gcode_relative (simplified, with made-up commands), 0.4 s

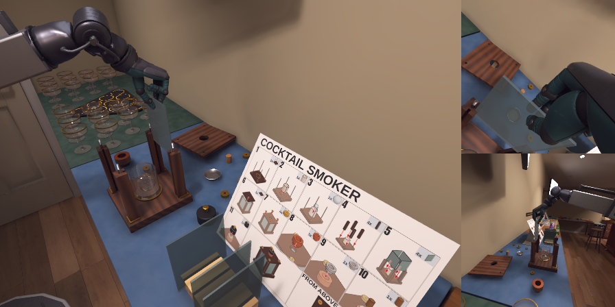R 689 -358 1168, 1 -1 -100, 99 -10 1, 0, tips 15 40 122, 24 54 121, 6 52 123, -8 29 64, -17 31 56. Base. Camera 286 -938 1457, 64 52 -56, 61 -79 -2

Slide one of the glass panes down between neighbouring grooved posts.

G91 G1 X-0.5 Y-0.2 Z-62.7 A0.0 B0.0 C-0.5 S0.0
